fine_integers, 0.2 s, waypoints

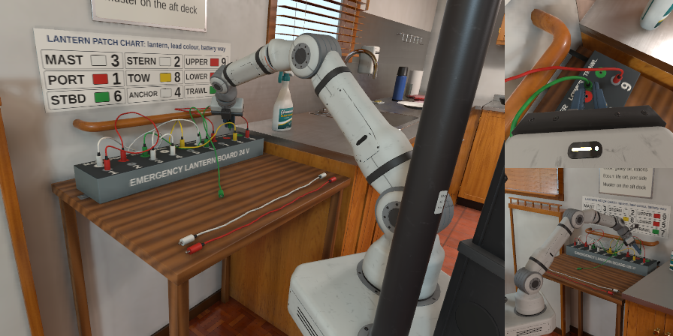R 807 150 124, 57 -29 -77, -44 -90 1, 13. Base. Camera -376 521 392, 87 -35 -33, -35 -93 6
80726,14961,12439,27404,-6358,9801,1348,0,0,0

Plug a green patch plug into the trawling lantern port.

80670,14872,11922,27418,-6344,9790,690,20,1,-2
